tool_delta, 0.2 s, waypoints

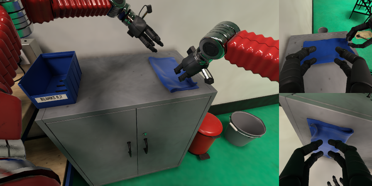R 193 321 489, -6 81 58, -90 21 -38, 13, tips 18 -14 147, 18 14 147, -18 14 146, -18 -14 146. L 78 240 615, 74 67 5, 7 0 -100, 50, tips 18 34 147, 18 -33 147, -18 -33 146, -18 33 147. Camera 1294, 0 66 75, 100 0 0

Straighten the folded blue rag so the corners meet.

R502502504500500502500t500499500i500501500m500501500r500500500 L500500500500500500501t500500500i500499500m500500500r500500500
